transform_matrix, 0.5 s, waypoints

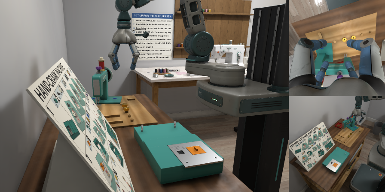R 473 -178 200, 0 1 -100, 87 50 0, 84, tips 0 -51 157, 51 0 157, 0 51 158, -51 0 158. Base. Camera 657 812 324, -26 -93 -26, -96 27 0
matrix: -0.498 0.867 -0.001 0.473 0.867 0.498 0.006 -0.178 0.006 0.003 -1.000 0.200; gripper: 0.084; thumb: 0.000 -0.051 0.157; index: 0.051 0.000 0.157; middle: 0.000 0.051 0.158; ring: -0.051 0.000 0.158
base: 0.000 0.000 0.000

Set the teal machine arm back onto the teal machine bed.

matrix: -0.495 0.869 0.002 0.503 0.869 0.495 0.000 -0.253 -0.001 0.001 -1.000 0.197; thumb: 0.000 -0.052 0.158; index: 0.052 0.000 0.158; middle: 0.000 0.052 0.158; ring: -0.052 0.000 0.158
